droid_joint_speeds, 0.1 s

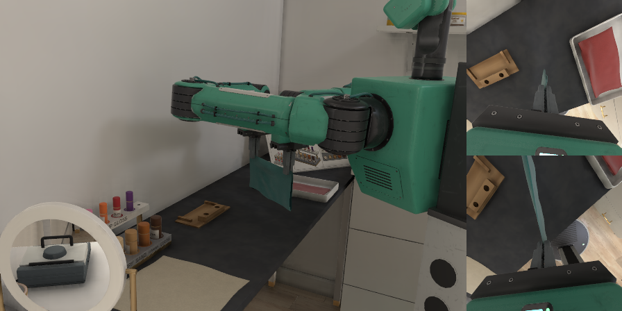R joints 88 -3 -88 104 -92 92 -69, 382 154 176, 0 0 -100, -6 -100 0, 3. L joints 94 36 -95 101 93 -87 61, 585 145 175, 0 0 -100, -6 -100 0, 3. Torso joints 602. Base. Camera -641 972 567, 83 -50 -26, -51 -86 3

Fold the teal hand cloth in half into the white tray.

[0.03, 0.06, -0.02, 0.01, 0.05, 0.06, -0.14, 0.96, -0.04, -0.03, 0.04, -0.08, 0.03, 0.06, 0.04, 0.96, 0.000, 0.000, 0.000, 0.00]
